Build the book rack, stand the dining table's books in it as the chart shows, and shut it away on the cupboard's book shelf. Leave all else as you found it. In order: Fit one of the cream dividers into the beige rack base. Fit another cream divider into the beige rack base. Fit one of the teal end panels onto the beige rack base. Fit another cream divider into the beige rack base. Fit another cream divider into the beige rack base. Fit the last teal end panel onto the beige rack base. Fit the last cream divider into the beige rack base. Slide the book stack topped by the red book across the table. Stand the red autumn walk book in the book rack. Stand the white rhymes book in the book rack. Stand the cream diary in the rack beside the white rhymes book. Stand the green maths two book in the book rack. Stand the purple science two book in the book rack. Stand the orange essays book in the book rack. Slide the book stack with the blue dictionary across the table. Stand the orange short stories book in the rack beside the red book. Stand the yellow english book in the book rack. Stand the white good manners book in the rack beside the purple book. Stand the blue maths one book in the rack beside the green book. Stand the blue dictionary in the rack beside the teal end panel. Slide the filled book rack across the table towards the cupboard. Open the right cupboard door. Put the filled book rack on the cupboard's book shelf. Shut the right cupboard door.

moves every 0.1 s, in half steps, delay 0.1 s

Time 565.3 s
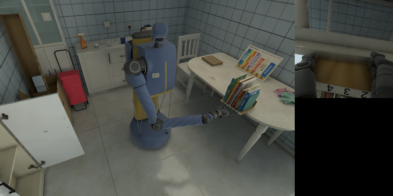C540 R708755526590501543458509590152t500406676i515590678m485589679e524779491

R503500504499502502500t500502501m500501500
Rm500501499
Rm500501499
hold
hold
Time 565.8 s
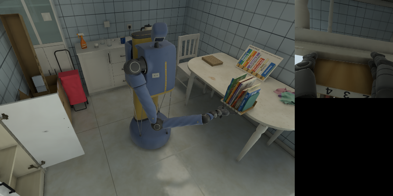C540 R709755527591502541459509591152t500408677i515590678m485589679e525779491

Rm500501500
R501492503505500496500m500502500
R501484503507500488500
R503478504511500481500
R503476504512500479500m500499500
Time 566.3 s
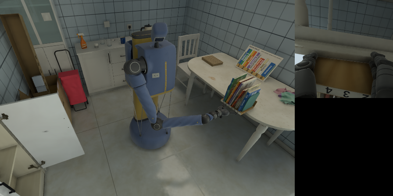C540 R710754527591497542459509591152t500408677i515590678m485592678e524780493

R501474503511500481500
R496470500509500484500
R488470498506500490500m500498500
R480470495t500499499
R476470493m500497501
